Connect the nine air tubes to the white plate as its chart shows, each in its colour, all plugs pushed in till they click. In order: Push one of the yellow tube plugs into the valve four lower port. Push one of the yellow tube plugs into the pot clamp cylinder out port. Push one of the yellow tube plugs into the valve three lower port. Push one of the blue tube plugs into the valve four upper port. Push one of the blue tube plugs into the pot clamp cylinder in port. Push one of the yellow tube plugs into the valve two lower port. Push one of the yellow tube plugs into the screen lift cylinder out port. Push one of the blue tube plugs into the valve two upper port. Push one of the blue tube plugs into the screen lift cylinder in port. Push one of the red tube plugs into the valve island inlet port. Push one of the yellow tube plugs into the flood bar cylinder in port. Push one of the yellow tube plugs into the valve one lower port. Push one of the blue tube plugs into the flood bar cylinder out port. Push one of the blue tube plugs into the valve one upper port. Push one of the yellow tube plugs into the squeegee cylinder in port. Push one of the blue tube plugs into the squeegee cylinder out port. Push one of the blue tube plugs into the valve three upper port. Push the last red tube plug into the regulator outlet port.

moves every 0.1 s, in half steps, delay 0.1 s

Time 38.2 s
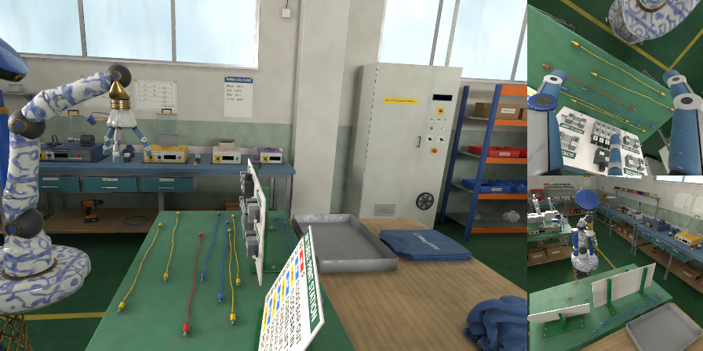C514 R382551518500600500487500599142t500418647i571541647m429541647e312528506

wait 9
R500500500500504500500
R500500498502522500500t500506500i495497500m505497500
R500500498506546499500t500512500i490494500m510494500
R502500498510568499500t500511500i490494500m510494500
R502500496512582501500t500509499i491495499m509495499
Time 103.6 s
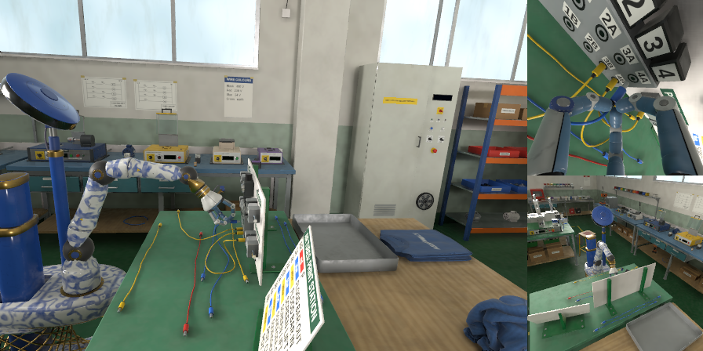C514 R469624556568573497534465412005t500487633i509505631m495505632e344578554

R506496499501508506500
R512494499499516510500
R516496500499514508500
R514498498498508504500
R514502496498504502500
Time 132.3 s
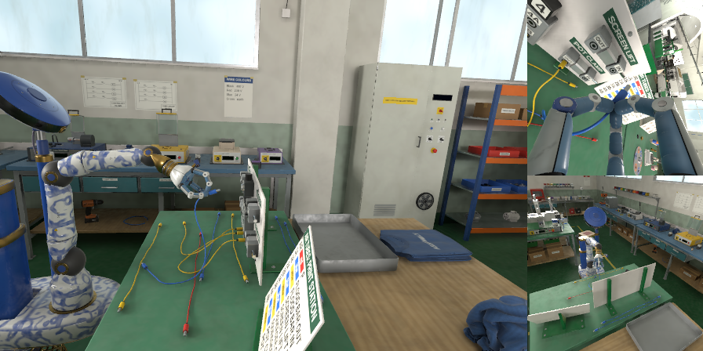C514 R454582518587543476504446416003t500489632i507504630m492506633e320573523

R516588583509486523500
R517588581509486521500
R518588583509486521500
R517588581509486521500
R523582576508484519500
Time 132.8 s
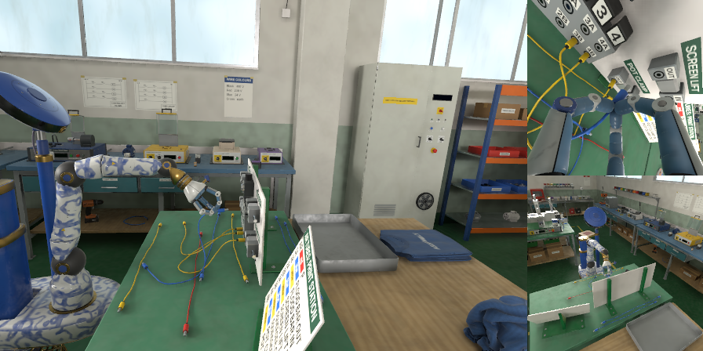C514 R459609543577563491526456414003t500489632i507504630m492506633e330573526

R528574567508486517500
R535550544507490511500
R539528526505494505500
R529512511502496504500
R517506506i500500501
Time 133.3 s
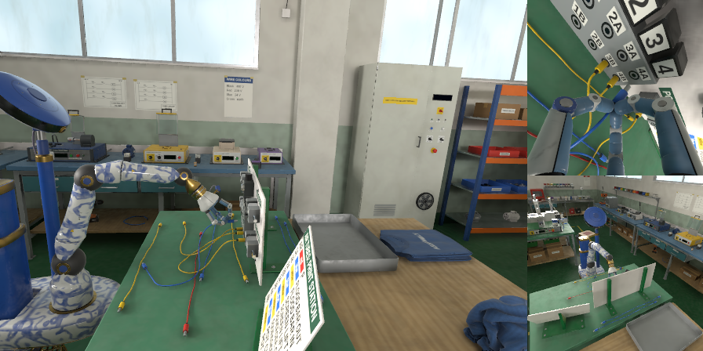C514 R467623556570572501538465415003t500489632i507504630m492506633e345576529

R506500501t500502499m503497498
hold
Rm503497497
R500500500t500503499
hold
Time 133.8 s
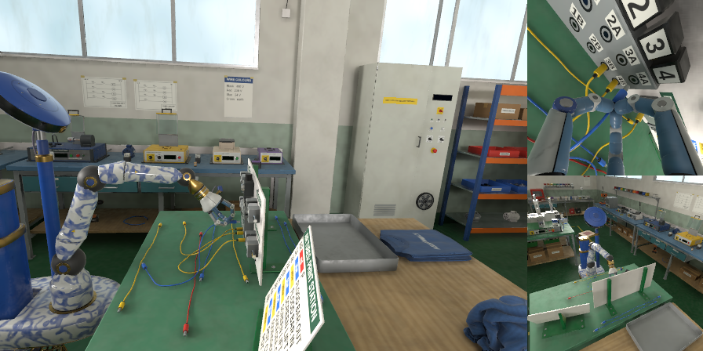C514 R468624556569572502539465415003t500489633i507504631m492506633e347577529

hold
hold
R510496503500502500500
R521496504500504498500
R520502502
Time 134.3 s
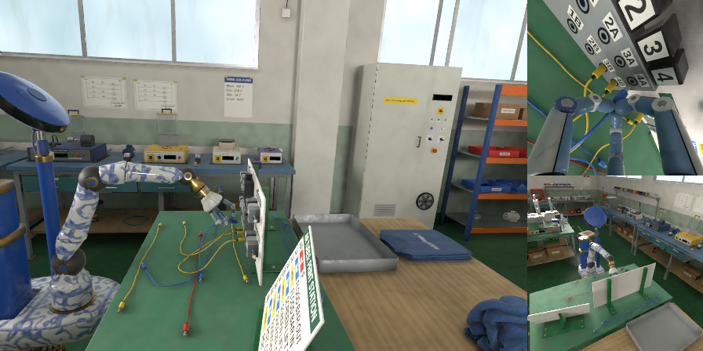C514 R470623557569572501538465414003t500490633i507504631m492506633e348577529

R516504498
R514502498
R512500501
R508500501
R506500499
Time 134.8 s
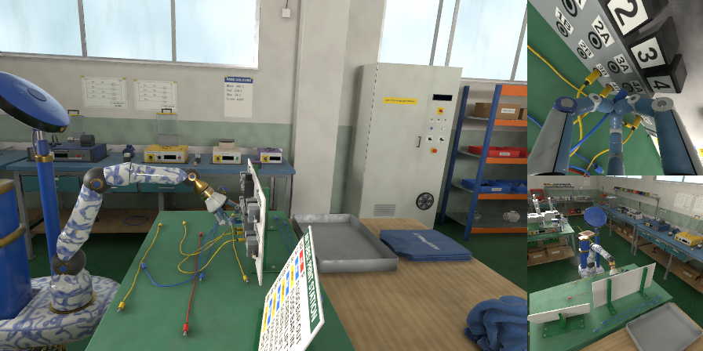C514 R473624557570572501537465414003t500490633i507504631m492506633e352579530

hold
Rt500503498m504496497
Ri499499500m505496497
hold
R506500499
R512500501m505496496
R518500502
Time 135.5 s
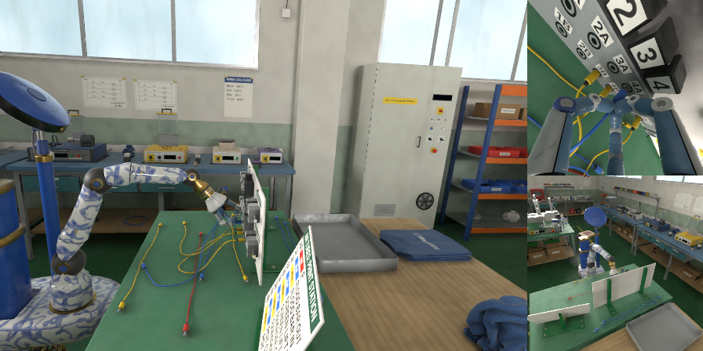C514 R473624557570571501537465414002t500490633i506504631m492506634e352579530

R522500501
R524504501
R522506499
R516504500
hold
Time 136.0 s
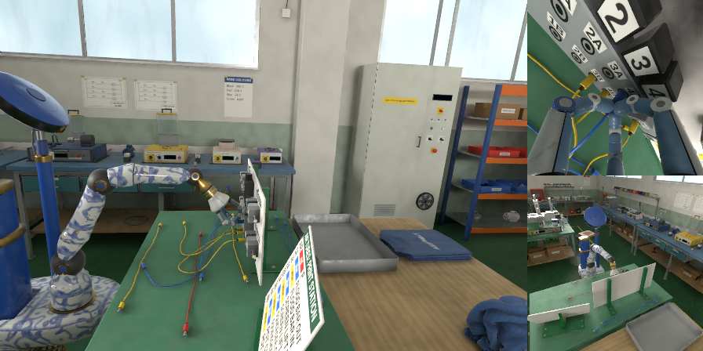C514 R476623557570572501537465414003t500489632i505503630m491505633e355580531

hold
hold
R508504499t500503499i502501501m505497497
R500502498t500498500i506504502m500500498
R496502496t500492501i511506503m494504499
R494502497t500490501i512507503m491505500
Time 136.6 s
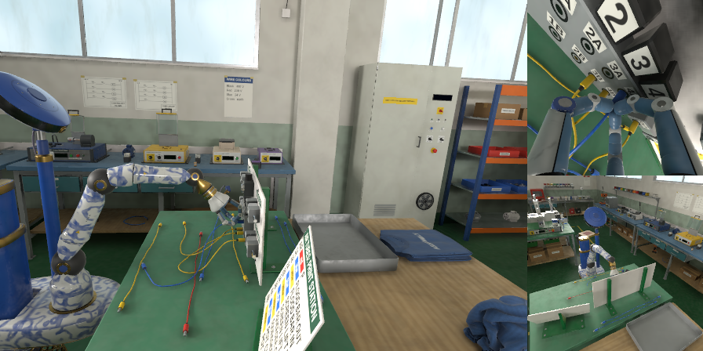C514 R476624557570571501537464414005t500488632i507504630m491505632e355580531

R494500499i512507503m491505501
R494500501i506503501
Ri502501500m498501500
hold
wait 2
R477492489497492506500
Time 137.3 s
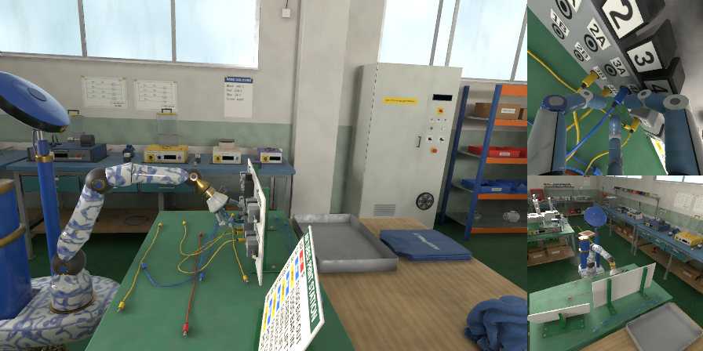C514 R475624557570571501537464414027t500479633i519511633m482511633e353579531

R453486477489480513500
R435488463482464520500
R428498454477452527500
R422500449479444529500
R420498449481440528500
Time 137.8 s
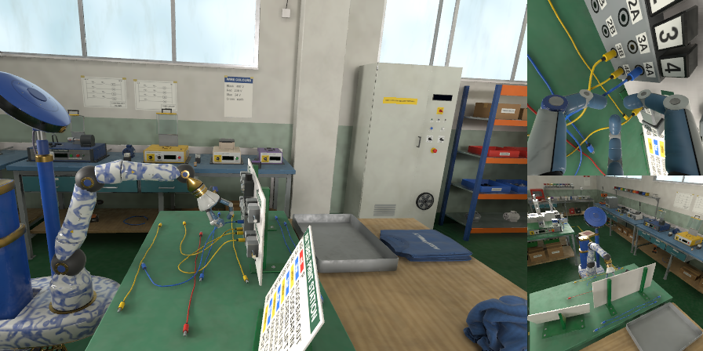C514 R462622550559580507560461430027t500479633i519511633m482511633e346576526

R421500447483436526500
R424504448487436526500
R422510451491436523500
R422518453495434523500
R422526455498434520500
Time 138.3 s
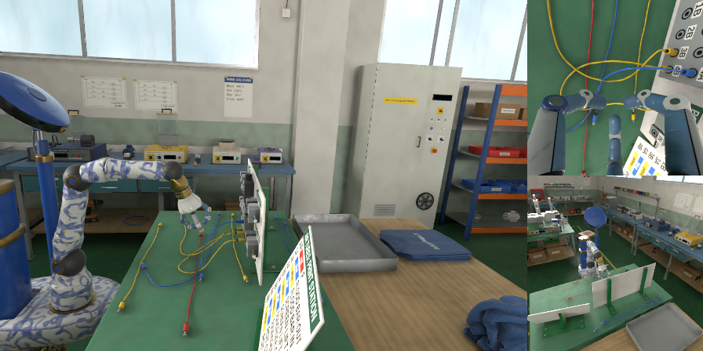C514 R441623537533592521594471481027t500479633i519511633m482511633e339575522

R424536456502432518500
R425544458508434515500
R425552460510434515500
R425558462514434513500
R427560464517434510500
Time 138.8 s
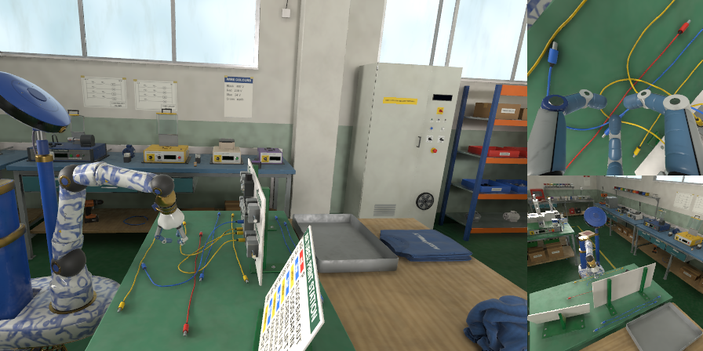C514 R420634526503593535591483538027t500479633i519511633m482511633e337574519

R427562464521436510500
R430560466523440507500
R440548471523450505500
R455534479519464504500
R472522487510478503500
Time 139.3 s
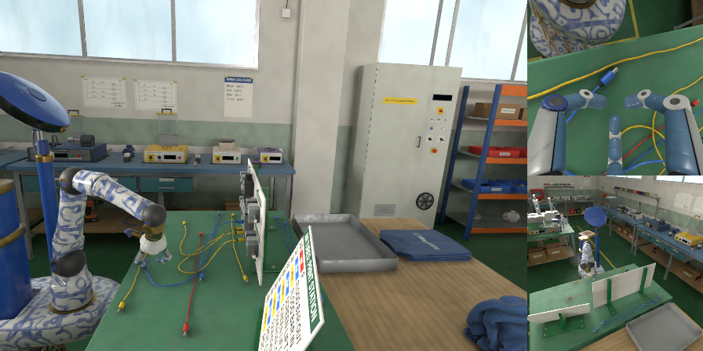C514 R401648517476585547560475576027t500479633i519511633m482511633e341576514

R487512493504488502500
R494506497
hold
hold
hold
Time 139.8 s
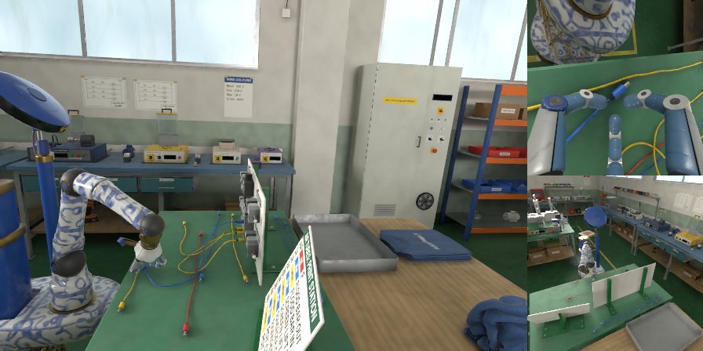C514 R397652515470582549552471581027t500479633i519511633m482511633e343576513

R491514511500502500500
R484528520500504500500t500501500m501500500
R486530518i499499500
R493526509
R498514502
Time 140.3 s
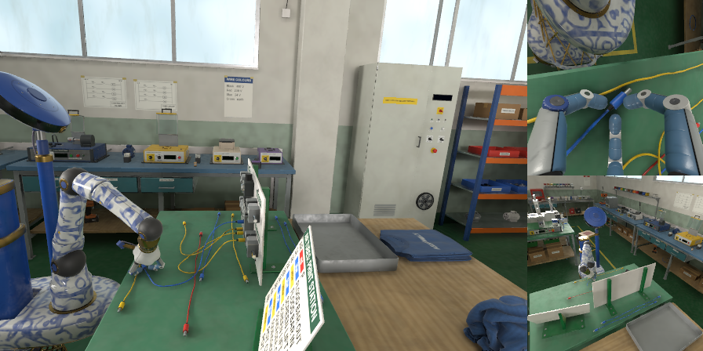C514 R394657518470582549553472580025t500480632i518510633m482511633e341576514

Rm500499500
R500508502
hold
Rt500501501i497499500m502497500
Rt500504501i496498500m504496500
Ri496498500
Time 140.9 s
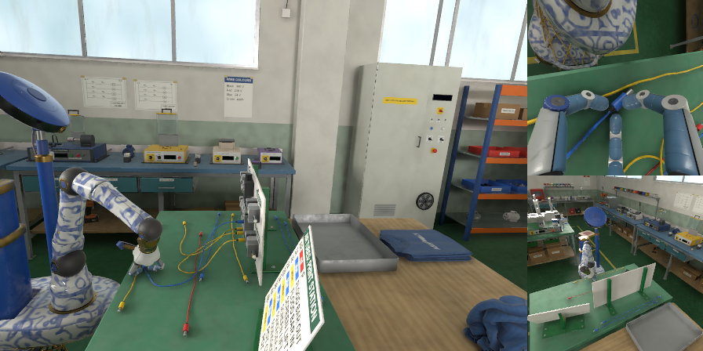C514 R394657518470583548553473580022t500482632i517509633m484510633e341576514

Rt500504501i496497500m504497500
Rt500503501i498499500m504497500
Rt500503501i499500500m504497500
Rt500503501i500501500m504497500
Rt500504501m500499500
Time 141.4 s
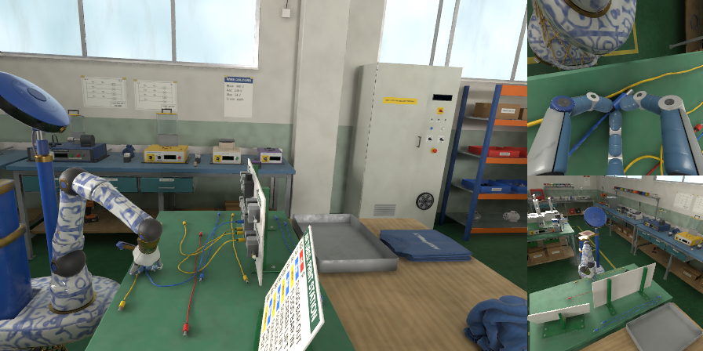C514 R394657518470582548553472580012t500488632i514508633m489507633e341576514

Rt500504501
Rt500500499i498498499m503497498
Rt500502498i494496497m506495496
Rm507495496
hold
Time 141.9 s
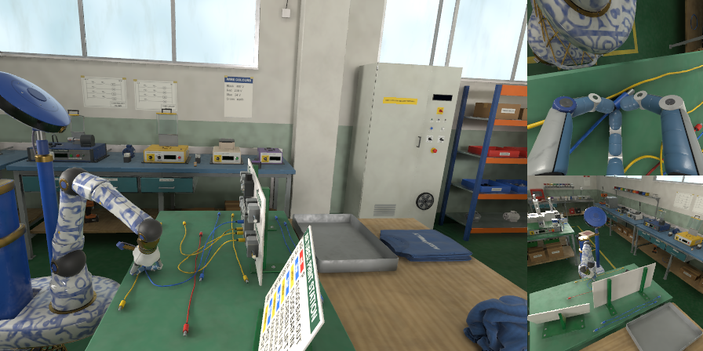C514 R394657518471582549553472580010t500490632i514508632m490506633e341576514

hold
R508488501498506500500
R520472498492516499500
R543462493484534498500
R565462488477552497500i499500500m503497497
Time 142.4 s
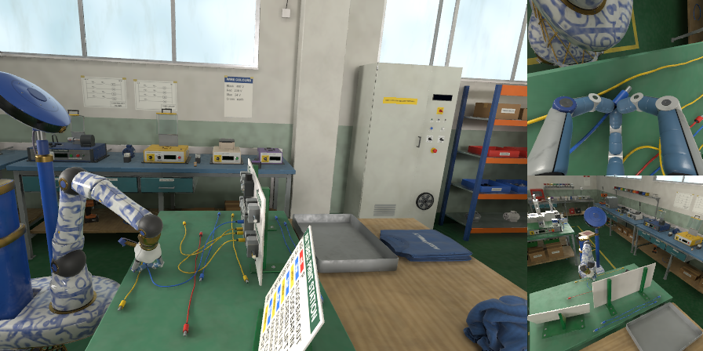C514 R397654518475584547560475576005t500490632i510506630m492506633e340575514

R577464487475562497500
R579464487477566495500m504497497
R577464487483566492500
R579464487484568488500
R577466487488568487500
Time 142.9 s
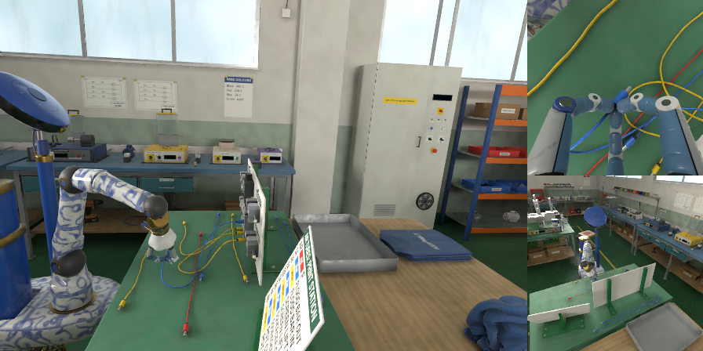C514 R418644514503593536592484536005t500490632i510506630m492506633e339575516

R577464489494568485500
R579464487498568482500
R579466487502568482500
R577468487506566479500
R579468489509564477500
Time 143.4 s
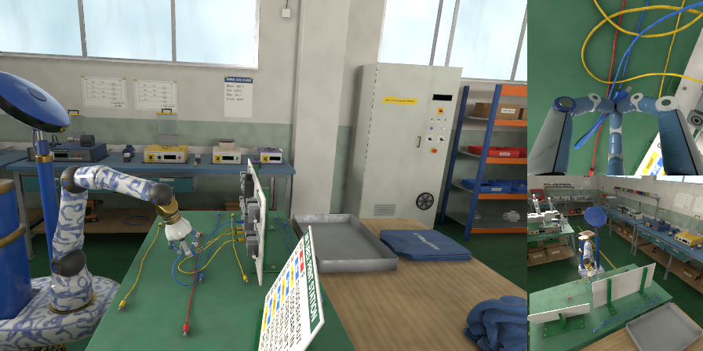C514 R440636511533592522593473477005t500490632i510506630m492506633e340575517

R581472489513564474500
R586480492517562474500
R588490498519558472500
R585500504519550474500
R571508506516538478500
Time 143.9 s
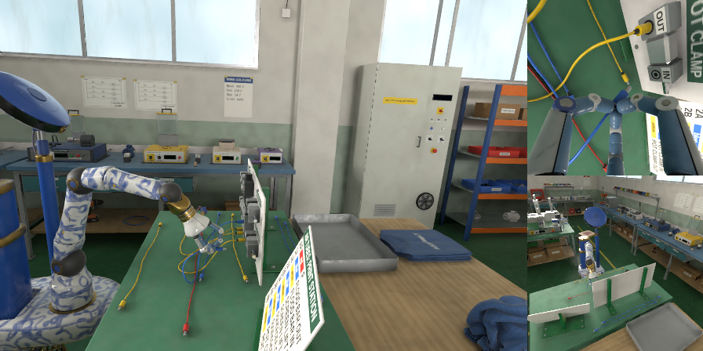C514 R463630509560580508559464428005t500490632i510506630m492506633e345576518

R555510506512528482500
R535506504509518487500
R518504502505510491500
R508502501t500502499i500500501m503497498
R504502500500502498500
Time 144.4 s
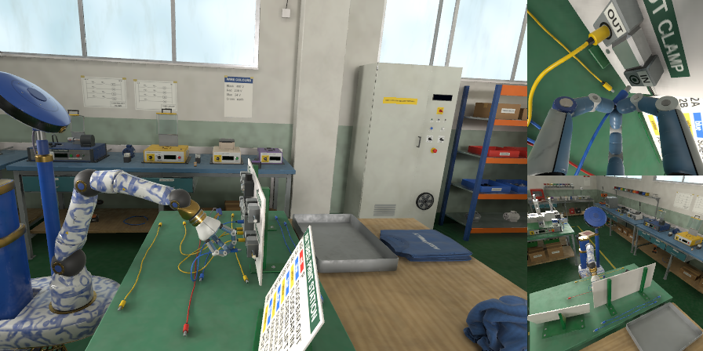C514 R474632510569572503540466415005t500490632i510506630m492506633e350578519

hold
R500500500
hold
hold
R510498503
R521496504e519508490
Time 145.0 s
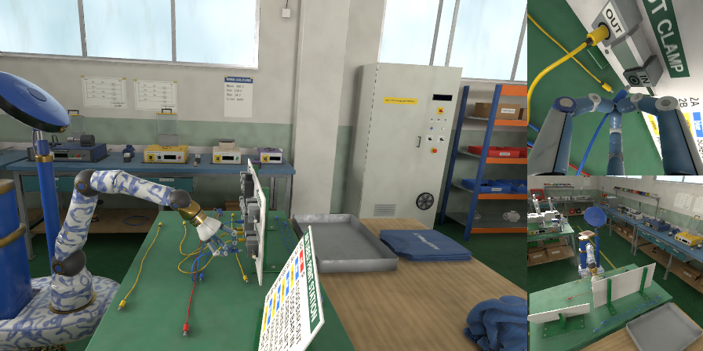C514 R475632510569572502539465415005t500489632i510506631m492506633e350578519

R522500501500498500500e521508490
R518504496
R514504500
R512502503
R508498501
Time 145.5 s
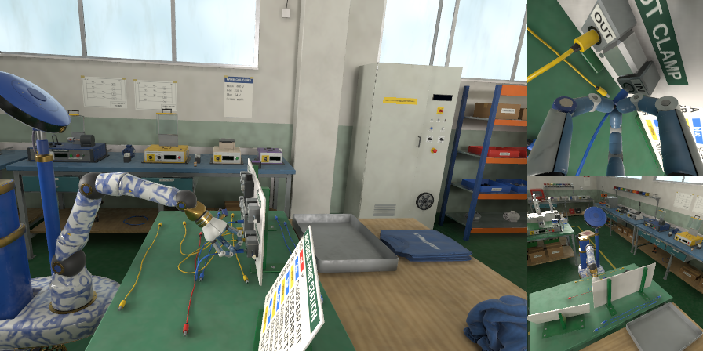C514 R479632510569572503540465415005t500489632i510506631m492506633e355580517

hold
Rt500503499m504497497
Ri499499500
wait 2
R512502503i499499499
R521502504
